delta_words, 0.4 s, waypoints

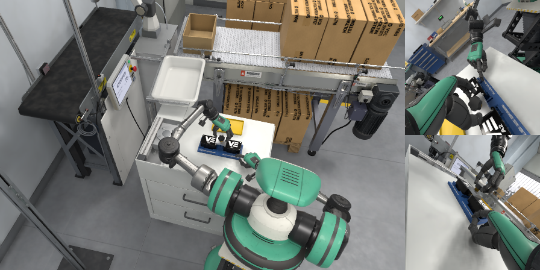R 239 1435 964, -16 94 29, -46 -33 82, 0, tips 32 78 95, 29 110 121, 5 40 64, -10 37 58, -22 37 54. L 115 1336 1076, -2 100 -1, -94 -1 33, 45, tips 15 -17 124, 24 -77 125, 6 -76 125, -10 -40 66, -21 -39 59. Base. Camera 1433, 1 77 63, 100 -1 0

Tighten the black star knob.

R down 1 tipaway 0t500500500i499495502m500500500r500500500l500500500 L right 1 tipaway 1 ccw 50 close 1t500501500i500500500m500500500r500500500l500500500 B500500500
